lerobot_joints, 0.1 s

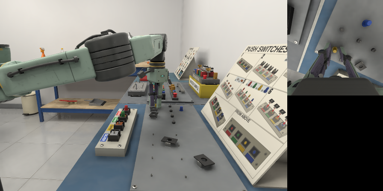R joints 28 102 -84 91 -78 95 -131, 743 170 23, 0 0 -100, 25 -97 0, 25. Torso joints 592. Base. Camera 541 -551 246, 19 95 -25, 98 -20 0
{"j1.pos": 28.2, "j2.pos": 101.7, "j3.pos": -84.5, "j4.pos": 90.7, "j5.pos": -78.2, "j6.pos": 95.3, "j7.pos": -130.8, "grip.pos": 21, "t1.pos": 591.7, "forward.pos": 0.0, "left.pos": 0.0, "turn_left.pos": 0.0}

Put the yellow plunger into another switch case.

{"j1.pos": 28.2, "j2.pos": 101.7, "j3.pos": -84.5, "j4.pos": 90.7, "j5.pos": -78.2, "j6.pos": 95.3, "j7.pos": -130.8, "grip.pos": 6, "t1.pos": 591.7, "forward.pos": -0.1, "left.pos": -0.2, "turn_left.pos": 0.0}
